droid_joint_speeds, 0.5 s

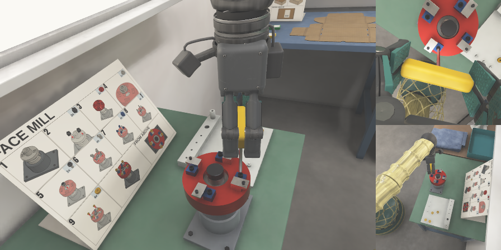R joints 125 12 67 93 -57 -76 62, 694 136 275, 1 0 -100, 15 -99 0, 83. Torso joints 570. Base. Camera 658 434 522, 30 -73 -61, -95 -28 -14

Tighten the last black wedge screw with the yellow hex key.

[-0.22, 0.07, 0.28, 0.00, -0.22, -0.21, -1.91, 0.35, -0.001, 0.000, 0.000, 0.000]
